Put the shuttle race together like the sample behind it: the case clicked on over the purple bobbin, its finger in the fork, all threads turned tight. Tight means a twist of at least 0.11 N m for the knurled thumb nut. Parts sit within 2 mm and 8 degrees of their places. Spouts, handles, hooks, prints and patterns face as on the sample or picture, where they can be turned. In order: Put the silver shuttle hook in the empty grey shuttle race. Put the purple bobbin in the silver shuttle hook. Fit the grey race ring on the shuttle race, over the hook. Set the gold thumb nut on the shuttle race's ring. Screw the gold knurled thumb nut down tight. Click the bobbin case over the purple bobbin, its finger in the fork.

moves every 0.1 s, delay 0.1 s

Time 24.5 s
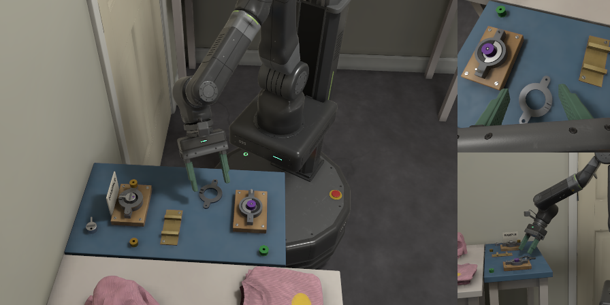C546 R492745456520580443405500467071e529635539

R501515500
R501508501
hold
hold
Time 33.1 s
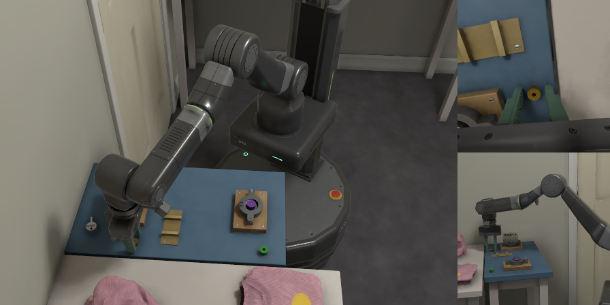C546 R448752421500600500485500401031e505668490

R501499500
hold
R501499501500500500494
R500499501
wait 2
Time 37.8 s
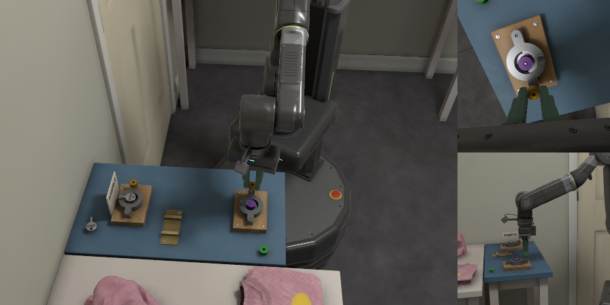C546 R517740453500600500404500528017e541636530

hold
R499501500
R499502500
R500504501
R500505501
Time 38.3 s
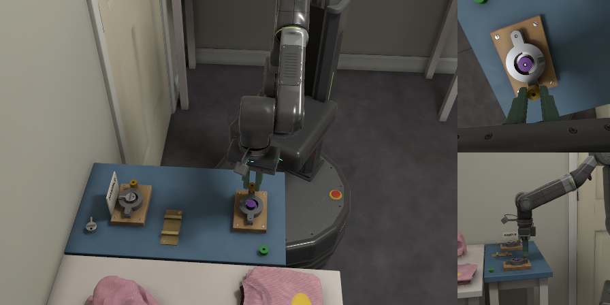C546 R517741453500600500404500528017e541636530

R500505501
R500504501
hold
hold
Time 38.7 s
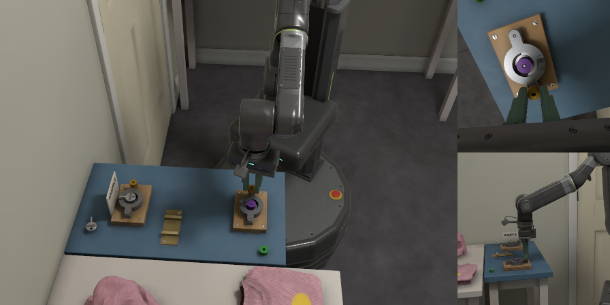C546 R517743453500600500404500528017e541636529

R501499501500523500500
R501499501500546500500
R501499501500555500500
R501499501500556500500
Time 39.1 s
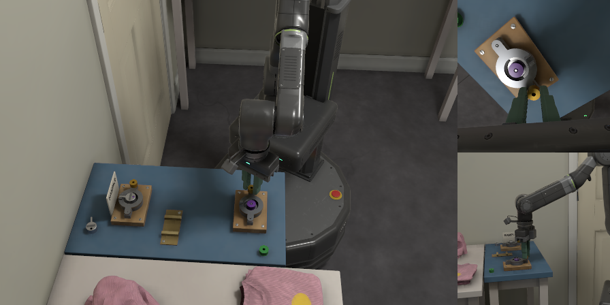C546 R517743453500600500424500565017e541636529

R501499501500556500500
R501499501500556500500
R501499501500557500500
R501499501500557500500
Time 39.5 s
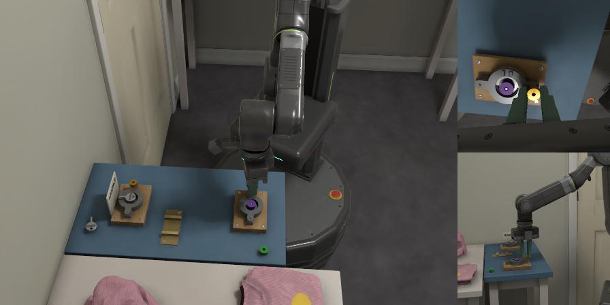C546 R517743453500600500497500600017e541636529

R501499501500557500500
R501499501500556500500
R501499501500556500500
R501499501500557500500
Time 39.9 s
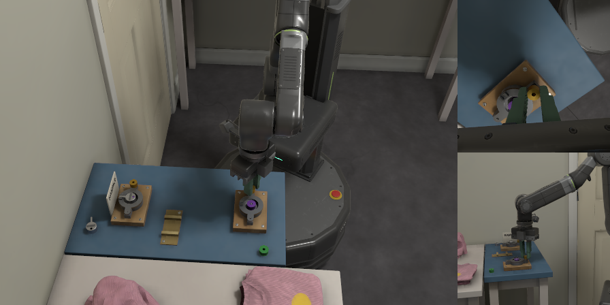C546 R517743453500600500572500570017e541636529

R501499501500557500500
R501499501500556500500
R501499501500556500500
R501499501500557500500
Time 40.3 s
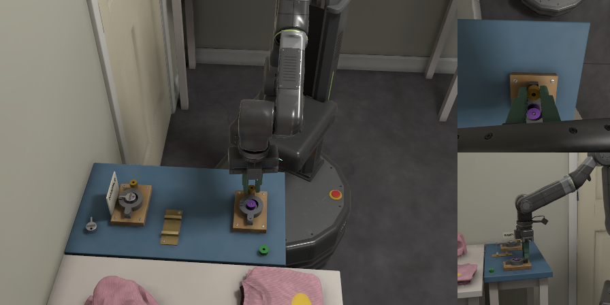C546 R517743453500600500600500494017e540636529

R501499501500557500500
R501499501500556500500
R501499501500556500500
R502499501500557500500
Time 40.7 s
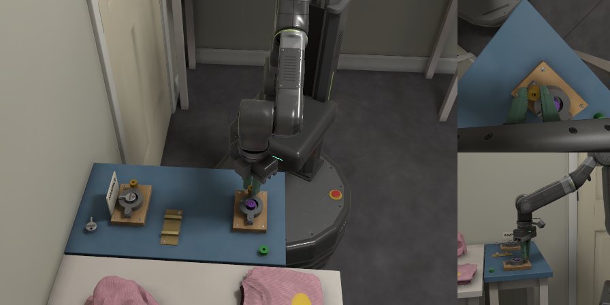C546 R516743453500600500563500422017e540636529

R502499501500557500500
R502499501500557500500
R502499501500556500500
R502499501500556500500
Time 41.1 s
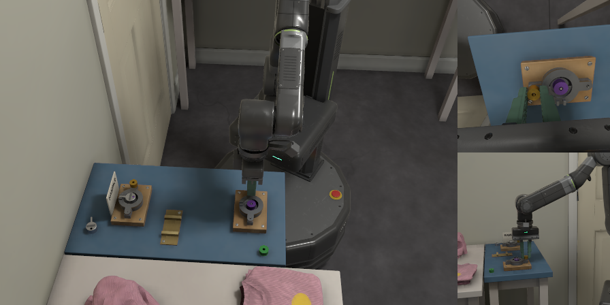C546 R516743453500600500484500401017e540636529

R502499501500557500500
R502499501500557500500
R502499501500556500500
R501499501500552500500
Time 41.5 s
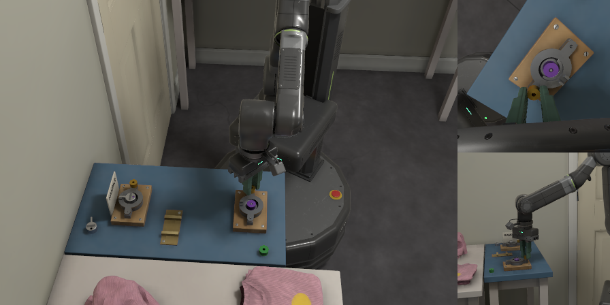C546 R516743453500600500416500445017e541636529

R501499501500534500500
hold
hold
hold
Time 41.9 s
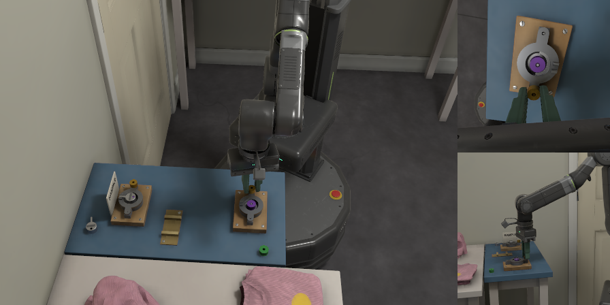C546 R517743453500600500402500482017e541636529

R501499500500500500510
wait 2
R501500501
R500500501500488500500
R500499501500466500500
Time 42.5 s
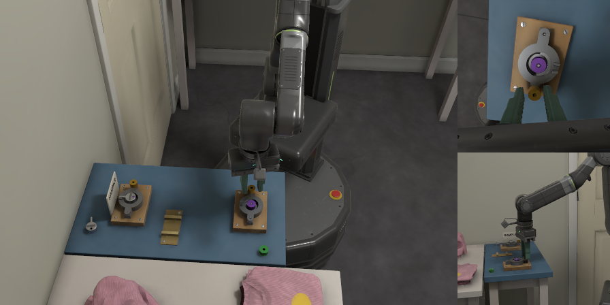C546 R517743453500600500402500482027e541636528

R500499501500450500500
R500499501500445500500
R500500501500444500500
R500500501500444499500
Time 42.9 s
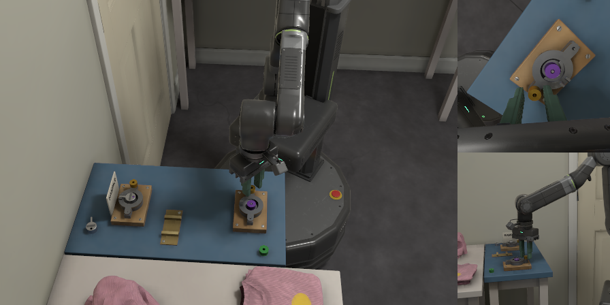C546 R517743453500600500432500427027e541636529

R500499501500444499500
R500499500500444500500
R500499500500444500500
R500500501500444500500
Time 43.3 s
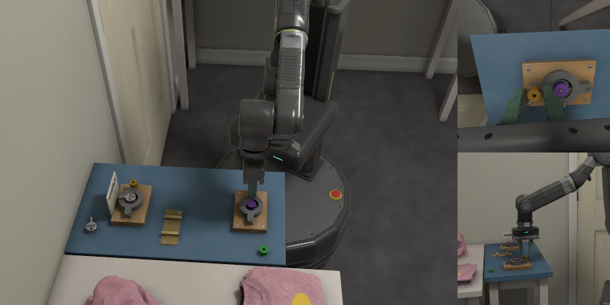C546 R517743453500600500509500400027e541636529

R500500501500445500500
R500499501500445500500
R500499501500444500500
R500500501500444500500
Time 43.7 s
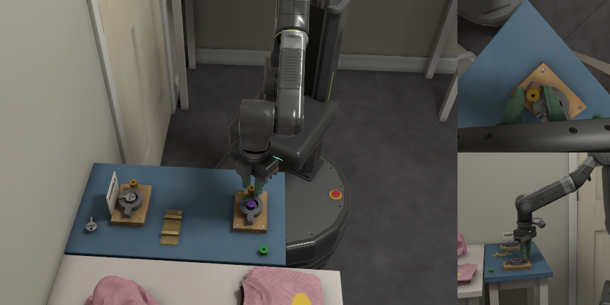C546 R517743453500600500579500439027e541636528

R500500501500444500500
R500500500500444500500
R500499501500444500500
R500499501500444500500
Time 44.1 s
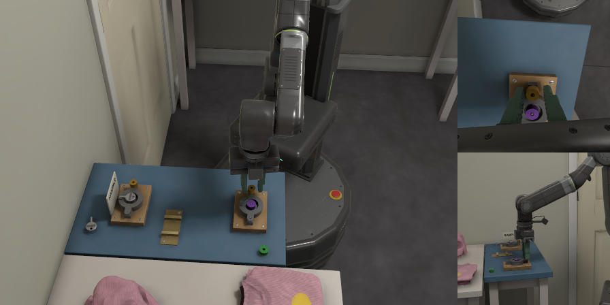C546 R517743453500600500598500518027e541636528

R500499501500445500500
R500500500500445500500
R500500500500444500500
R500499501500444500500
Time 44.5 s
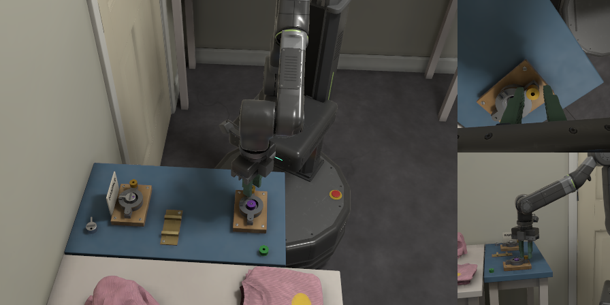C546 R517743453500600500554500584027e541636528

R500499501500444500500
R500499501500444500500
R500500501500444499500
R500500501500444499500
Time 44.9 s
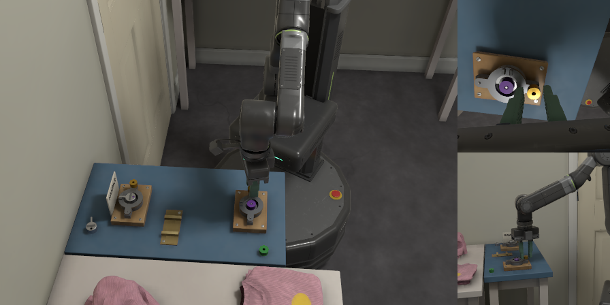C546 R517743453500600500473500596027e541636528

R500500501500445500500
R500499500499445500500
R500499500499456500500
R499499501500478500500
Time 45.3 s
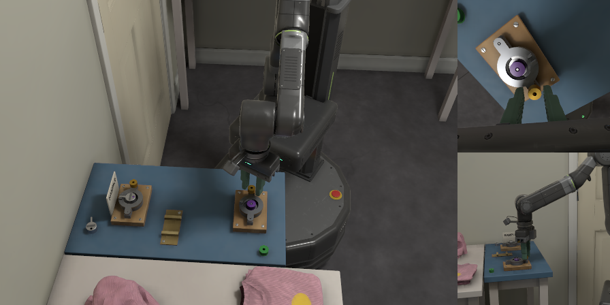C546 R517743453500600500411500545027e541636528

hold
hold
R500500501500501500486
hold
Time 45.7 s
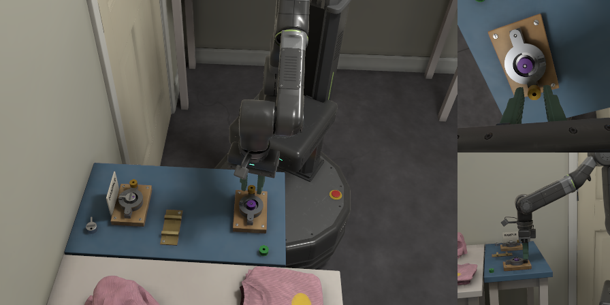C546 R517743453500600500404500527027e541636528

hold
R501499500
hold
R501499500500500500494
R501499500499512500500
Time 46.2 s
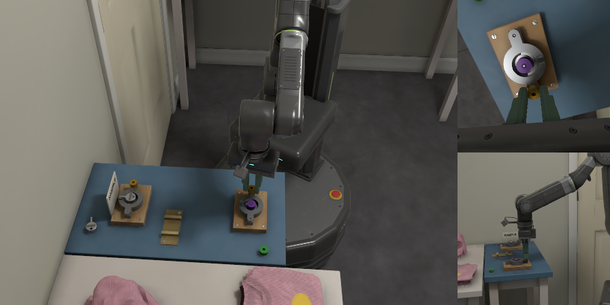C546 R517743453500600500404500528017e540636528

R501499500499534500500
R501499500500550500500
R501499500500556500500
R501499500500557500500
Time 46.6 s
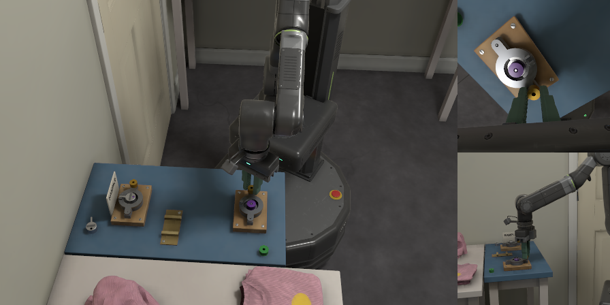C546 R517743453500600500424500565017e541636528

R501499500500557500500
R501499501500556500500
R501499501500556500500
R501499501500557500500
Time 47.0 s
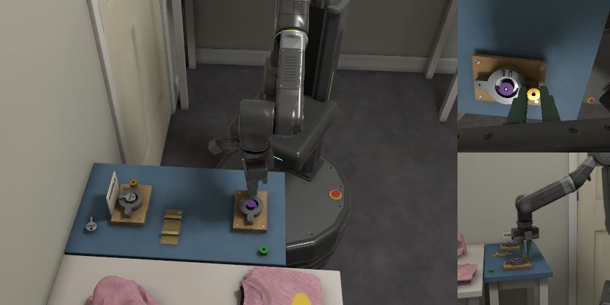C546 R517743453500600500497500600017e541636528

R501500501500557500500
R501500501500557500500
R501500501500557500500
R501500501500556501500
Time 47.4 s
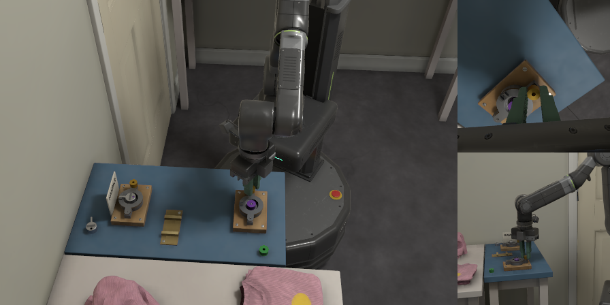C546 R517743453500600500572500569017e540636528

R501500501500556501500
R501500502500557500500
R501500502500557500500
R501500502500557500500
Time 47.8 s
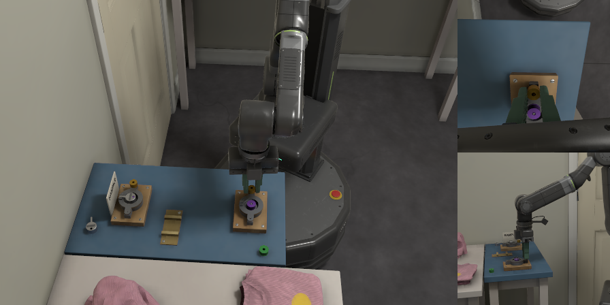C546 R517743453500600500600500493017e540636528

R501500502500557500500
R502500502500556500500
R502500501500556500500
R502500501500557500500
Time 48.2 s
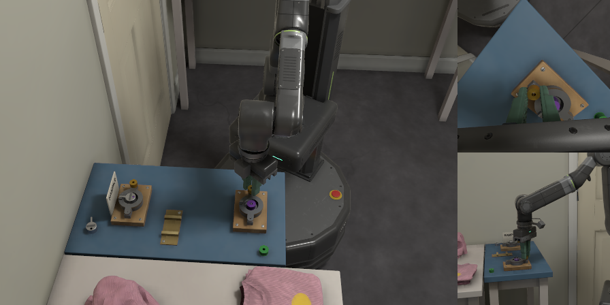C546 R516743453500600500562500422017e540636528

R502500501500557500500
R502500501500556500500
R502500501500556500500
R502500501500557500500
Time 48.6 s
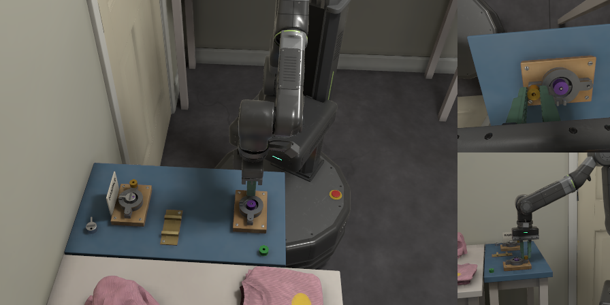C546 R516743453500600500484500401017e540636528

R502500501500557500500
R502500500500557500500
R502500500500557500500
R502500500500544500500
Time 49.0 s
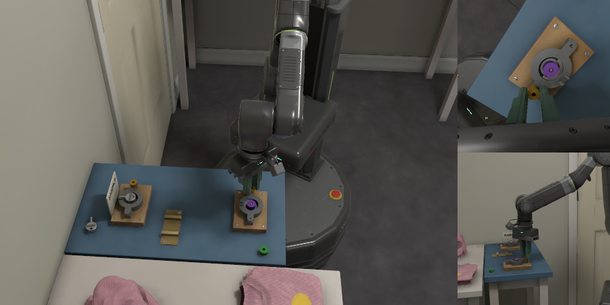C546 R516743453500600500416500446017e540636528

R502500500500522500500
hold
hold
R500500501
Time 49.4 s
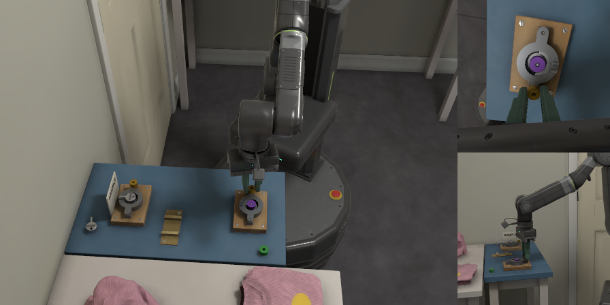C546 R517743453500600500401500483017e540636528

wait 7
R500499501500500500510
hold
hold
hold
hold
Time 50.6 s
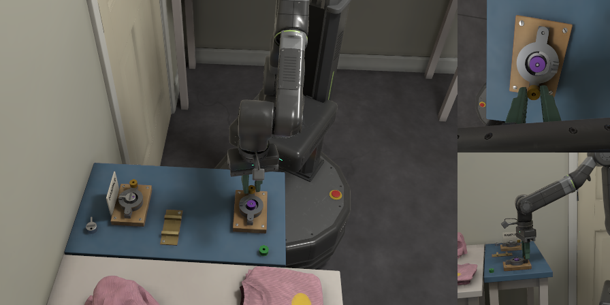C546 R517743453500600500401500483027e540636528

R500500500500486500500
R501500500499463500500
R501500500499449500500
R501499501500445500500
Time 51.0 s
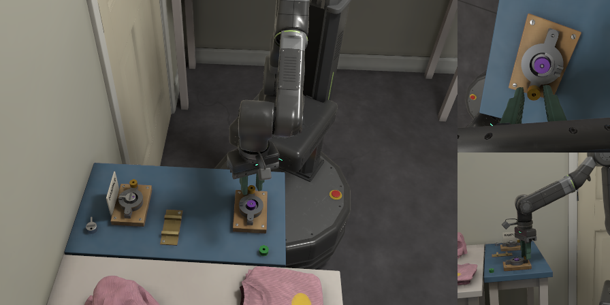C546 R517743453500600500409500459027e540636528

R500500501500444500500
R500500500500444500500
R500499500500444500500
R500499501500444500500
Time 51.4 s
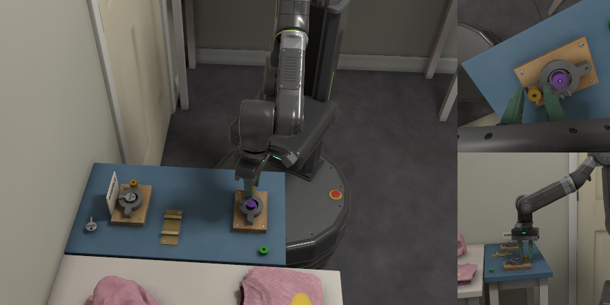C546 R517743453500600500469500405027e541636528

R500500501500444500500
R500500501500444500500
R500499501500444500500
R500499501500444500500
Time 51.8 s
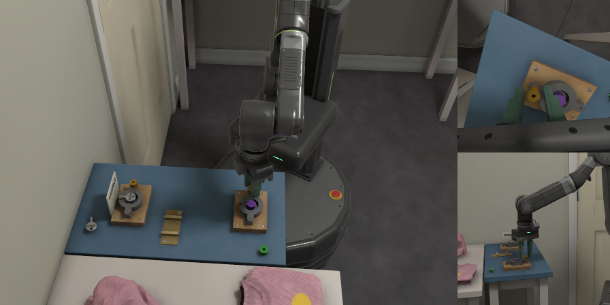C546 R517743453500600500549500413027e541636528

R500500501500444500500
R500500500500445500500
R500499500500445500500
R500499501500444500500
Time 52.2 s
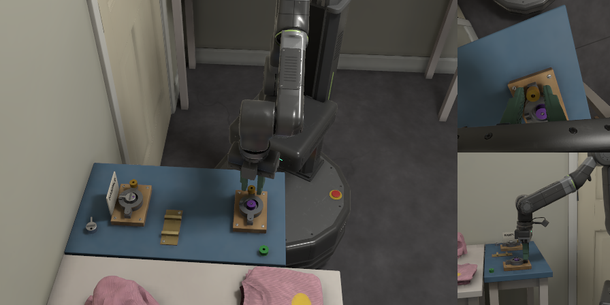C546 R517743453500600500598500478027e541636528

R500500501500444500500
R500500501500444500500
R500499501500444500500
R500499501500444500500
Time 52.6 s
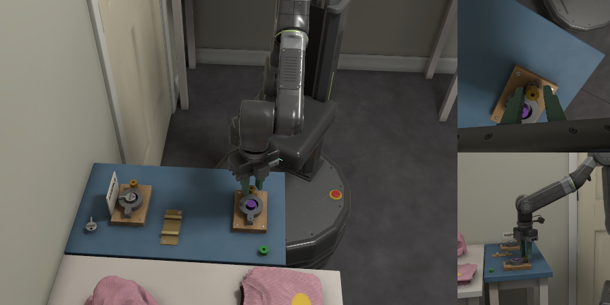C546 R517743453500600500582500557027e541636528

R500499500500444500500
R500500500500444500500
R500500501500444500500
R500500501500444500500
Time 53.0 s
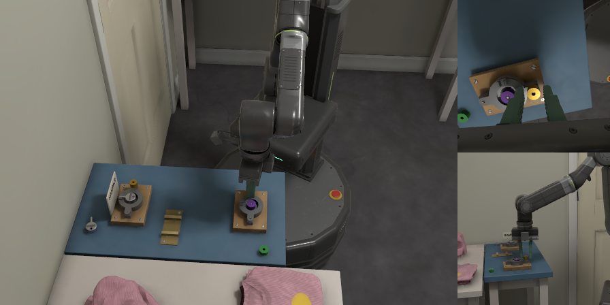C546 R517743453500600500513500599027e541636528

R500499501500444500500
R500499501500445500500
R500499501500445500500
R500500501500444500500
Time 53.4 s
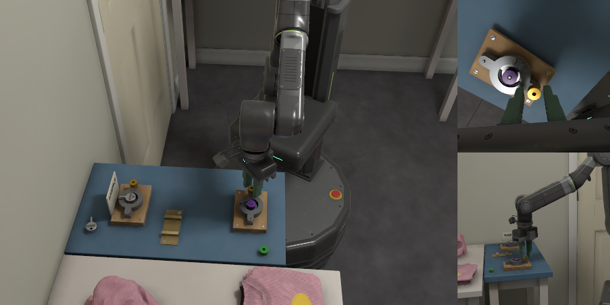C546 R517743453500600500435500576027e541636528

R500500501500458499500
R500499501500481499500
hold
R500499500499500500484
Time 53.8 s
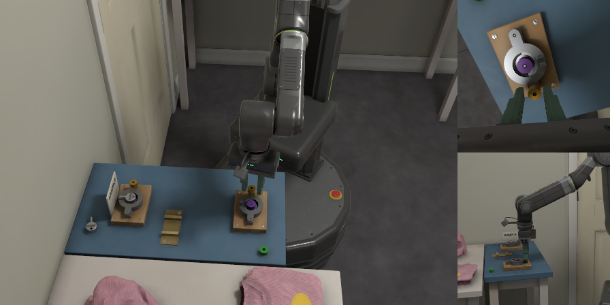C546 R517743453500600501404500528027e540636528

hold
R500500501
hold
hold
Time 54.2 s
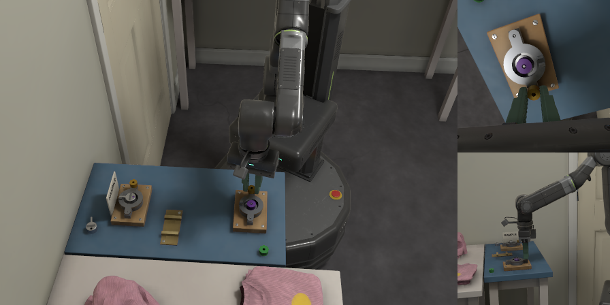C546 R517743453500600500404500528017e540636528

R501500501500515500500
R501500501500537500490
R501500501500551500500
R501500501500556500500
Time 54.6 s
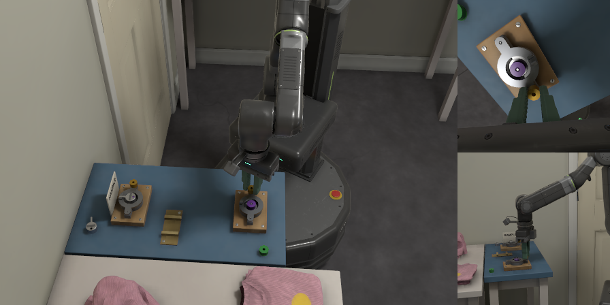C546 R517743453500600500419500559017e540636528

R501500501500557500500
R501500501500557500500
R501500501500556500500
R501500501500556500500
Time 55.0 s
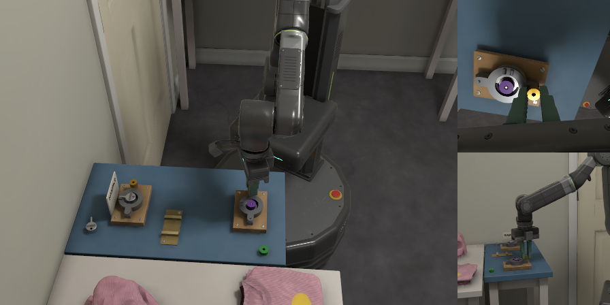C546 R517743453500600500489500599017e540636529

R501500501500557500500
R501500501500557500500
R501500501500557500500
R501500501500557500500
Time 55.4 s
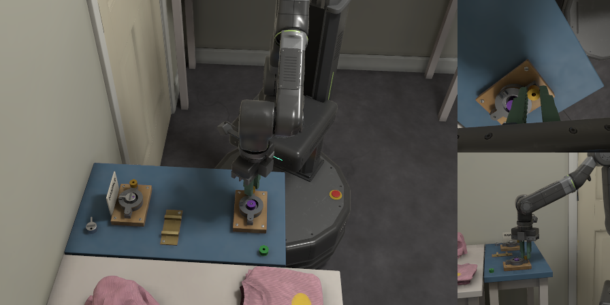C546 R517743453500600500566500575017e541636528

R501500501500557500500
R501500501500556500500
R501500501500556500500
R501500501500557500500
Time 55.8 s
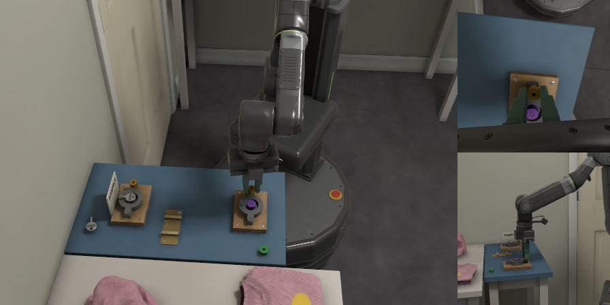C546 R517743453500600500600500502017e540636528

R501500501500557500500
R501500501500557500500
R501500501500557500500
R501500501500557500500
